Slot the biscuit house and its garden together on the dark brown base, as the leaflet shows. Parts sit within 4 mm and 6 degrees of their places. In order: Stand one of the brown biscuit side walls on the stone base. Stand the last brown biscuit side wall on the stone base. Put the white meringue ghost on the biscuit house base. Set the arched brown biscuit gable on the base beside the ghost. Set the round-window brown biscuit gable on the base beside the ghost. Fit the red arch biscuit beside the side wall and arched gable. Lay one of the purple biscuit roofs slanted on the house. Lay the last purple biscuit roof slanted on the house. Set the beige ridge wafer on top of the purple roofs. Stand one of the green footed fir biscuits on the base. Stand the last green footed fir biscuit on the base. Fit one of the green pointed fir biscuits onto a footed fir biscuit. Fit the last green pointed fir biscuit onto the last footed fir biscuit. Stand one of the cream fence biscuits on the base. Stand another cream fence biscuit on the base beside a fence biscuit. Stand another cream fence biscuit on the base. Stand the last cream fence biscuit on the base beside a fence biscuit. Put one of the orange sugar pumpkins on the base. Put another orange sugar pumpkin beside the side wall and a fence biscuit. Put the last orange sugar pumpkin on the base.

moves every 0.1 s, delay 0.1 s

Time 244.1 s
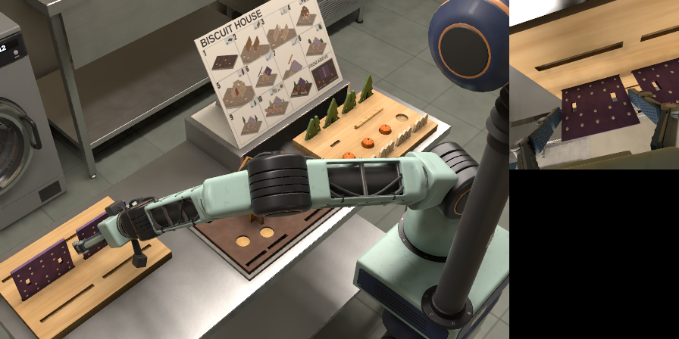C544 R414778488449570551429500429131e511673421

hold
hold
R501496500500500500496
R501491500
R500482500
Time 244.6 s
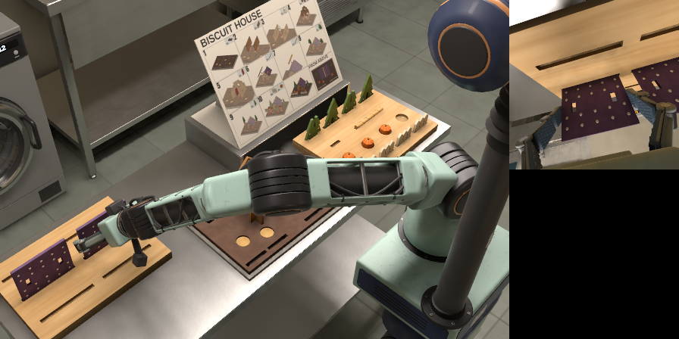C544 R414777488449570551429500429129e511673421

R500474500499500499500
R501463500499498498500
R503455502498495498500
R509453504496490496500
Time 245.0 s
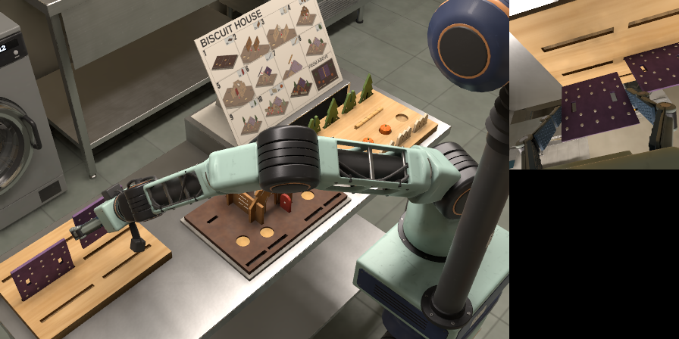C544 R414766488449570550430500428129e514663424

R513454506495486494500
R519457509495484494500
R525461512495483493500
R531467515496483492500
